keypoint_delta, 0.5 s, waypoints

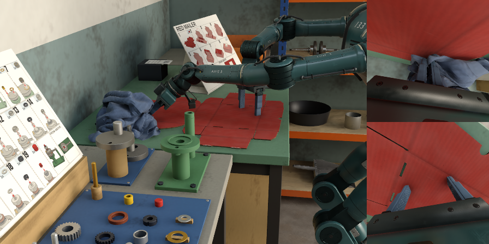R 219 508 1510, -1 100 -1, 45 0 -89, 87. L -137 496 1438, -74 67 4, -5 1 -100, 7. Base. Camera 523, -1 34 94, 100 3 0

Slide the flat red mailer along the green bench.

R502517501499499505505500498 L498465487501500507500500498 B500500500
